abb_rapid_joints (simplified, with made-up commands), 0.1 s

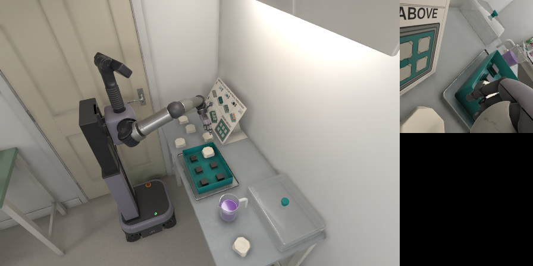R joints 116 7 47 74 104 92 -40, 549 -88 92, 0 0 -100, 5 -100 0, 52, tips 13 -5 105, 12 83 105, 6 37 62, -8 34 55. Torso joints 750. Base. Camera 132 -1125 1099, 24 69 -68, 93 -36 -3
MoveAbsJ [116.2,7.5,46.7,74.2,104.4,92.1,-40.3], v10, fine, tool0;
g_MoveTo 52.3;
Set_thumb [12.8,-4.8,104.6];
Set_index [12.3,83.1,105.3];
Set_middle [5.5,37.0,61.8];
Set_ring [-8.2,33.5,55.2];
Set_torso [749.6];
Set_base [0.0,0.0,0.0];

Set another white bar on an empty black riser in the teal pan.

MoveAbsJ [114.1,5.5,46.8,72.0,104.0,91.2,-39.9], v150, fine, tool0;
g_MoveTo 52.5;
Set_thumb [12.8,-4.9,104.6];
Set_index [12.4,83.1,105.3];
Set_middle [5.5,37.0,61.3];
Set_base [0.0,0.1,0.0];
